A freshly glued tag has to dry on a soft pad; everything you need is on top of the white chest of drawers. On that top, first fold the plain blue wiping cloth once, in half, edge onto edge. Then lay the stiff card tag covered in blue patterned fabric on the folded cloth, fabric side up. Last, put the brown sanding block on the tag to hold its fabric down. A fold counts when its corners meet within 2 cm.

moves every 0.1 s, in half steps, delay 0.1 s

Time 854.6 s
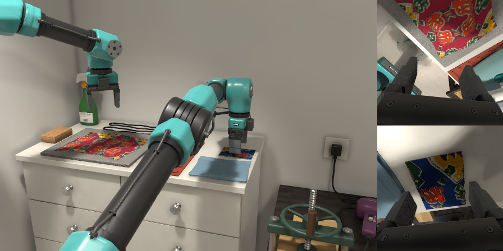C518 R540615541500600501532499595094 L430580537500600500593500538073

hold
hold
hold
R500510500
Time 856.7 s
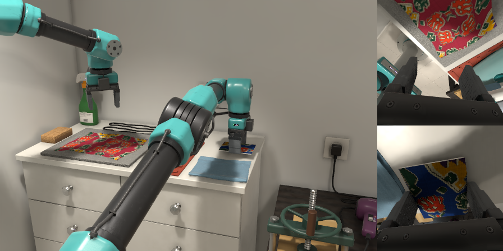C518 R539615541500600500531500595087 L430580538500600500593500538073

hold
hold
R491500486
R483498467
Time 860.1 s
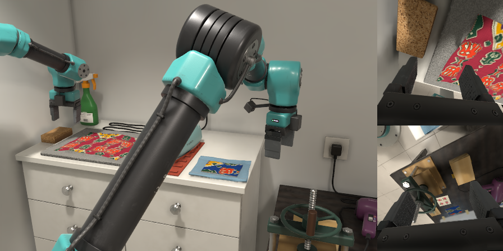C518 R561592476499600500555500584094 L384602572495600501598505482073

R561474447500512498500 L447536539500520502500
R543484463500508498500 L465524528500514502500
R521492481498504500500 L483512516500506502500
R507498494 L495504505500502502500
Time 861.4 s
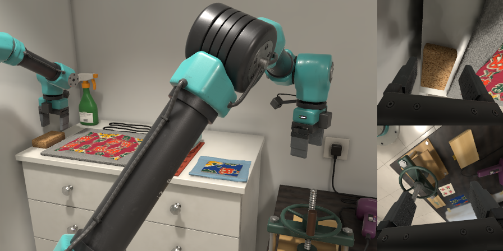C518 R573587466500600500561501579094 L372610575493600502595507469073

L492500471
L497500484
hold
hold
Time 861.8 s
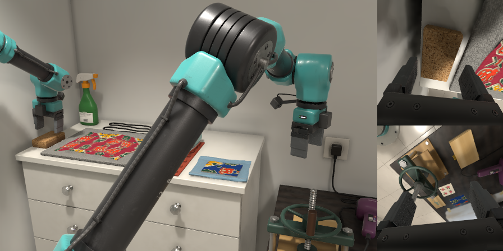C518 R573587466500600500561501579094 L370609568493600502595507468073

hold
L497514505
L494528509
L495530507
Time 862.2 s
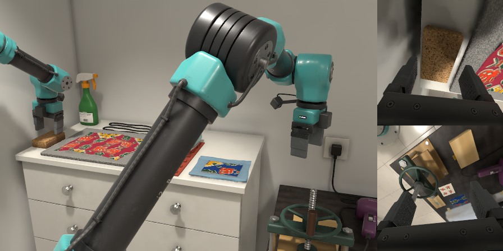C518 R573587466500600500561500579094 L369611568493600502595507468073

L498526502
L500524500
L500522500
L500514500
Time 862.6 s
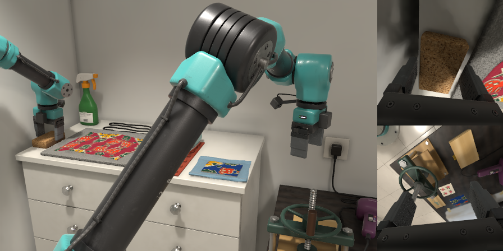C518 R573587466500600500561500579094 L369617569493600502595507468073

hold
hold
L500500500500500500474
hold
hold
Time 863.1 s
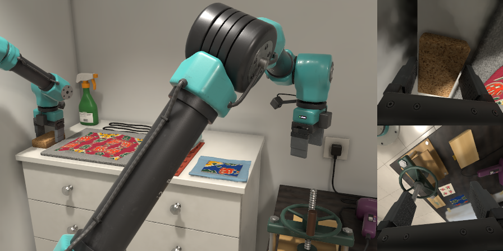C518 R573587466500600500561500579094 L369618569493600502595507468073

hold
L500498500
L500484500
L504470499
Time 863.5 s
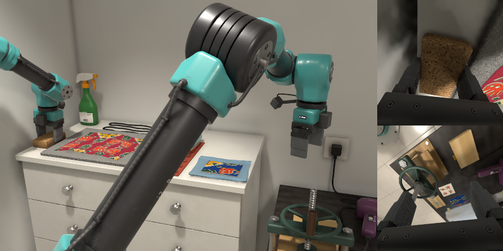C518 R573587466500600500561500579094 L369618569493600502595507468061

L511460496
L515456495
L515462495
L511478496
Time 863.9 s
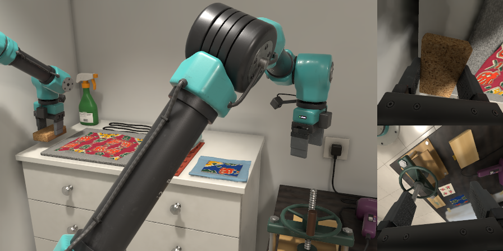C518 R573587466500600500561500579094 L371610568493600502595507468061

L506490499
hold
hold
hold
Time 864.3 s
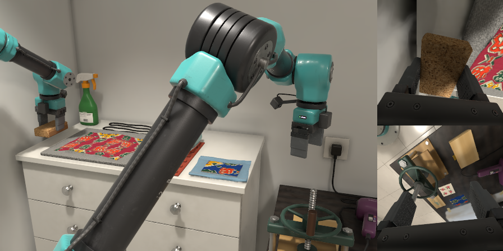C518 R573587466500600500561500579094 L373607568493600502595507468061

L515482493500494500500
L534462487500490500500
L553442479502484500500
L566430474500478498500
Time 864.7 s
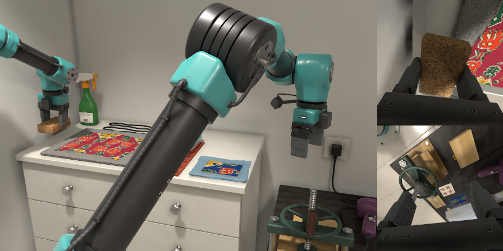C518 R573587466500600500561500579094 L378602566493600502596507474061

L574422471500476498500
L576422470500476498500
L576424470502476500500
L578430470500478500500
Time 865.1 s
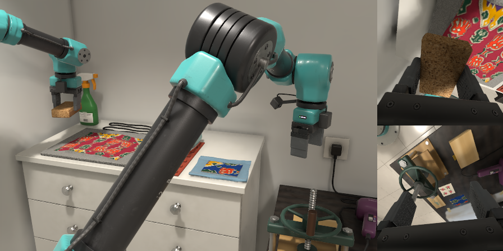C518 R573587466500600500561501579094 L394585560494600501599506492061

L581438467500478498500
L583450467500476498500
L587458466502476498500
L591468467502478498500
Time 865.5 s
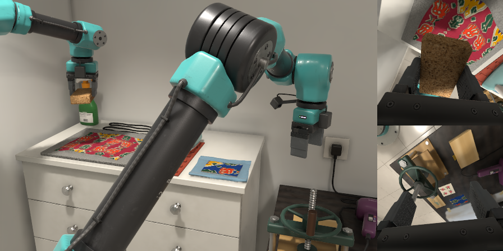C518 R573587466500600500561501579094 L412572552495600501599505510061

L595476464500478498500
R500500500 L598486462500476498500
L600494461500476500500
L604498460500476500500
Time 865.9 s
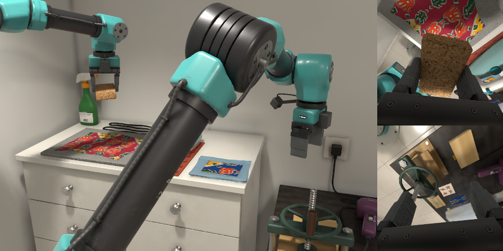C518 R573587466500600500561500579094 L433567544496600500596504527061

L604500460502478498500
L604500458502478498500
L604500458500476498500
L604500460500476498500
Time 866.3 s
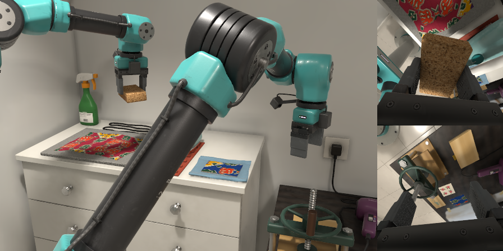C518 R573587466500600500561500579094 L457567535496600500590504544061

L604500460502478498500
L602500461502478498500
L602500461502476498500
L600504461500476500500
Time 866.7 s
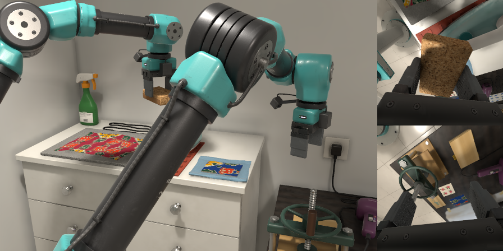C518 R573587466500600500561500579094 L480567526497600500580502560061

L594510462500478500500
L587518466502478498500
L576526472502478498500
L567536476500478498500
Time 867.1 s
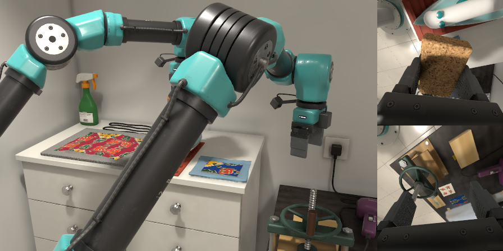C518 R573587466500600500561500579094 L500570518498600500568501573061

L557544478500480498500
L551552479502482498500
L543560483502484500500
L538566486500484500500
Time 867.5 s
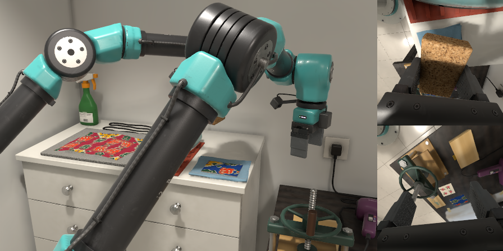C518 R573587466500600500561500579094 L512580514499600500557501582061

L533570489500484498500
L527574490502482498500
L525576491502482500500
L525574491500484500500
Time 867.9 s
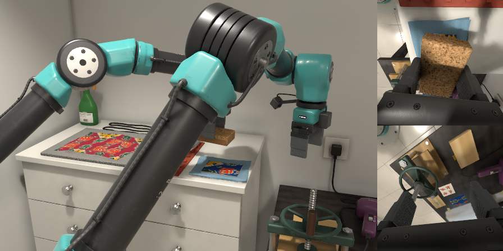C518 R573587466500600500561500579094 L519596511499600500545500589061

L525572491500484498500
L523568491500484498500
L515552495
L506538499
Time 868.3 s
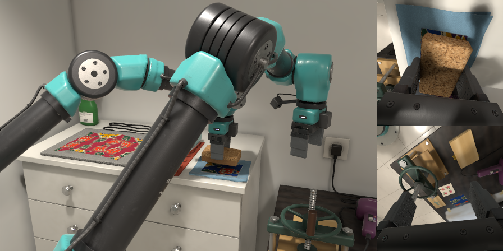C518 R573587466500600500561500579094 L524612509500600500535500594061

L500528500
L500524500500498500523
L500512500
L500504500
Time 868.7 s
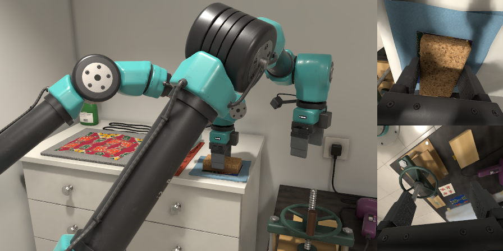C518 R573587466500600500561500579094 L525618509500600500534500594070

hold
hold
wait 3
L499486496
L498470492
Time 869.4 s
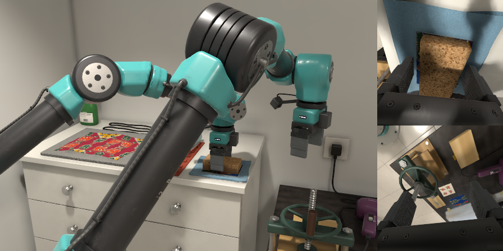C518 R573587466500600500561500579094 L524618509500600500534500594084

L495450487
L492440481
L485434477
L476436474500502500503
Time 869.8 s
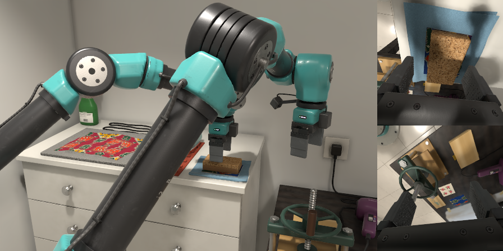C518 R573587466500600500561500579094 L523608506500600500534500594084

L459436468
L443436461500500500503
L432436455
L427438454
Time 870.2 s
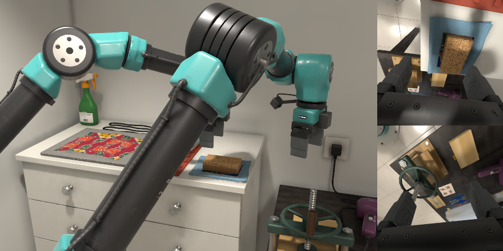C518 R573587466500600500561501579094 L515594499501600500534500594090

L425438454
L427440454500500502504
L442452465
L460466475
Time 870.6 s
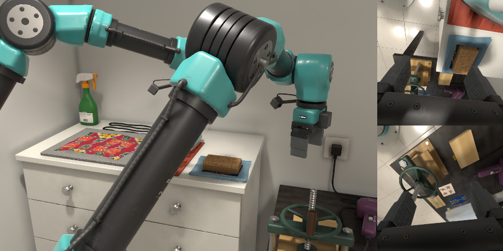C518 R573587466500600500561501579094 L499580489500600501534499594094

L479484486
hold
hold
hold
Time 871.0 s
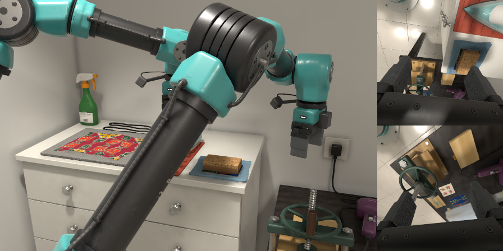C518 R573587466500600500561501579094 L493575485500600501534500594094

hold
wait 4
L500498500
hold
L500500500
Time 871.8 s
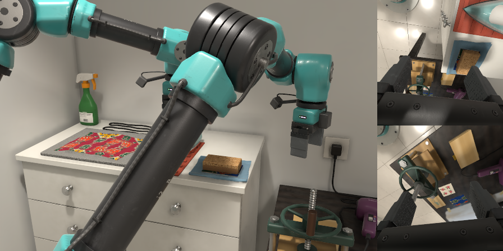C518 R573587466500600500561500579094 L493575485500600500534500594094

hold
hold
hold
hold
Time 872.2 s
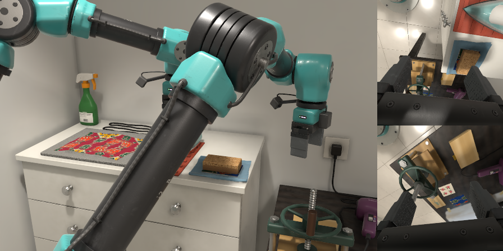C518 R573587466500600500561500579094 L493575485500600500534500594094

done
